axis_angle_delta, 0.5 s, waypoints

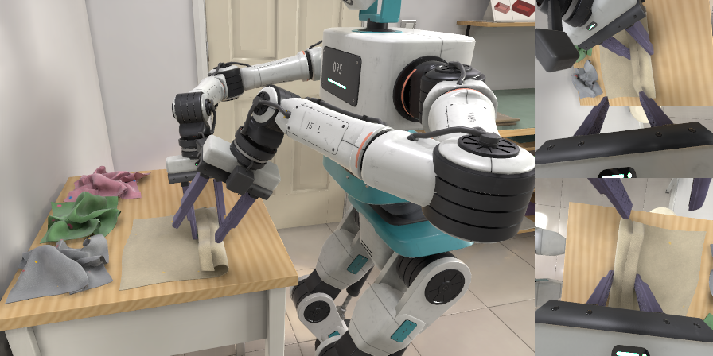R 441 66 824, -6 18 -98, 100 1 -6, 47. L 460 182 904, 49 -20 -85, -87 -1 -50, 71. Base. Camera 470 790 1270, -19 -89 -41, -98 21 0

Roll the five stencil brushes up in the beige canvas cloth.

right position: 0.5 0.0 1.2; rotation: -0.03 1.00 0.01 7.9; gripper: 4.6
left position: 0.0 0.0 0.0
base: 0.0 0.0 0.0
